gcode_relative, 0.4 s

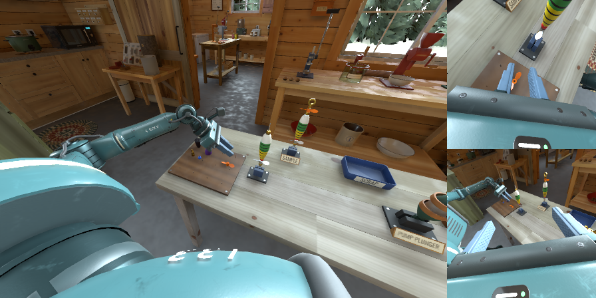R 288 -308 364, 54 79 -28, 83 -56 3, 110. L 492 219 91, 30 -63 -72, -90 -43 0, 28. Base. Head 28 41. Camera 104 40 473, 66 35 -66, 47 -88 0

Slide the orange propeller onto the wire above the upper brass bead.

T2 G91 G1 X1.5 Y6.8 Z-10.4 A-0.2 B0.1 C-1.4 S27.8
